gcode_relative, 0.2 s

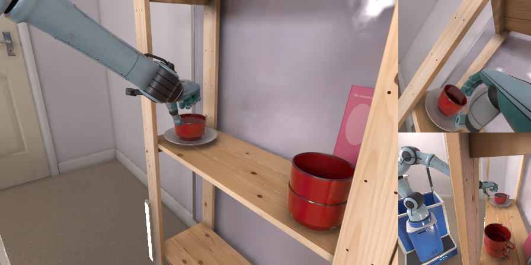R 532 608 133, 5 49 -87, 10 86 50, 55, tips 18 19 148, 28 92 149, 7 93 149, -12 47 77, -26 47 71. Camera 692 -190 381, -12 92 -36, 99 13 0

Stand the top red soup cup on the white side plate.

G91 G1 X-3.4 Y-23.3 Z11.4 A0.0 B0.0 C0.0 S56.1
